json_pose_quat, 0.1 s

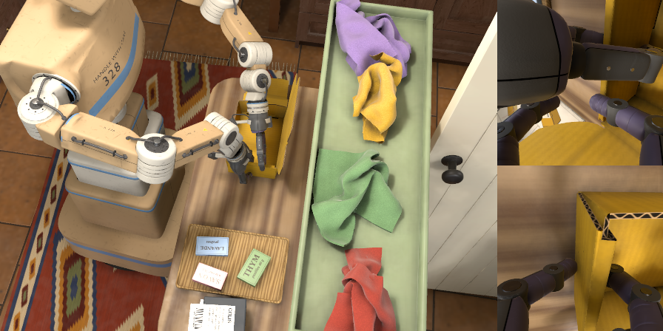R 490 -97 27, 22 19 -95, -10 98 18, 7, tips 0 -11 144, 0 13 146. L 528 -99 95, 29 -70 -65, -7 66 -75, 29, tips 0 17 141, 0 -28 146. Base. Camera 696 -937 1646, -12 46 -88, 97 26 1
{"right": {"position": [0.490, -0.097, 0.027], "rotation": [0.117, -0.040, 0.988, 0.094], "gripper": 0.007, "thumb": [0.000, -0.011, 0.144], "index": [0.000, 0.013, 0.146]}, "left": {"position": [0.528, -0.099, 0.095], "rotation": [0.121, -0.092, 0.903, -0.402], "gripper": 0.029, "thumb": [0.000, 0.017, 0.141], "index": [0.000, -0.028, 0.146]}, "base": [0.000, 0.000, 0.000]}

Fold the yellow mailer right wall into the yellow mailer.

{"right": {"position": [0.491, -0.097, 0.027], "gripper": 0.005, "index": [0.000, 0.011, 0.146]}, "left": {"position": [0.527, -0.097, 0.075], "rotation": [0.117, -0.094, 0.905, -0.399], "gripper": 0.077, "thumb": [0.000, 0.066, 0.145], "index": [0.000, -0.027, 0.146]}}
